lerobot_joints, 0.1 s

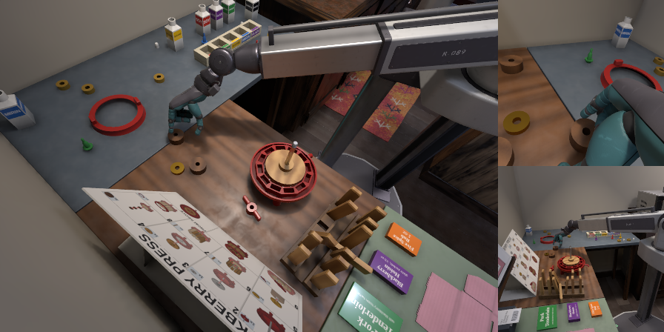R joints 74 76 254 33 -42 -12, 371 -758 60, 41 14 -90, 31 -95 -1, 39, tips 15 8 122, 15 87 122, 6 36 87, -8 31 78, -18 32 70. Torso joints 718. Base. Camera 775 -471 641, -53 -9 -85, -33 94 10
{"j1.pos": 74.2, "j2.pos": 75.7, "j3.pos": 253.7, "j4.pos": 33.0, "j5.pos": -42.2, "j6.pos": -11.6, "grip.pos": 42, "thumb_x.pos": 14.9, "thumb_y.pos": 8.1, "thumb_z.pos": 122.2, "index_x.pos": 15.3, "index_y.pos": 87.4, "index_z.pos": 122.5, "middle_x.pos": 6.1, "middle_y.pos": 36.3, "middle_z.pos": 86.9, "ring_x.pos": -8.4, "ring_y.pos": 31.3, "ring_z.pos": 78.5, "little_x.pos": -18.1, "little_y.pos": 32.1, "little_z.pos": 70.4, "t1.pos": 717.5, "forward.pos": 0.0, "left.pos": 0.0, "turn_left.pos": 0.0}

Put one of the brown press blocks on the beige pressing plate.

{"j1.pos": 74.0, "j2.pos": 74.9, "j3.pos": 272.9, "j4.pos": 29.4, "j5.pos": -37.8, "j6.pos": -5.0, "grip.pos": 42, "thumb_x.pos": 14.9, "thumb_y.pos": 7.8, "thumb_z.pos": 122.2, "index_x.pos": 15.2, "index_y.pos": 86.5, "index_z.pos": 122.8, "middle_x.pos": 6.0, "middle_y.pos": 36.5, "middle_z.pos": 87.1, "ring_x.pos": -8.4, "ring_y.pos": 31.2, "ring_z.pos": 77.3, "little_x.pos": -17.6, "little_y.pos": 32.5, "little_z.pos": 70.5, "t1.pos": 717.5, "forward.pos": -0.2, "left.pos": -0.1, "turn_left.pos": 0.0}
